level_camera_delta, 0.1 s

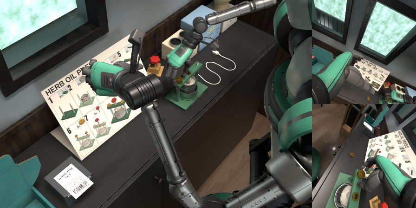R 91 1004 1028, 0 100 1, -78 1 -63, 41, tips 15 19 124, 23 75 125, 6 75 125, -10 40 66, -21 39 60. L -98 606 662, 15 55 82, 99 -6 -14, 96, tips 15 12 123, 21 -106 124, 4 -106 125, -13 -107 122, -28 -104 102. Base. Camera 1150, 0 75 66, 100 0 0

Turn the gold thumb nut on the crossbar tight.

R499500498499448500494t500503500i500497500m500497500l500500500 L500500500 B500500500
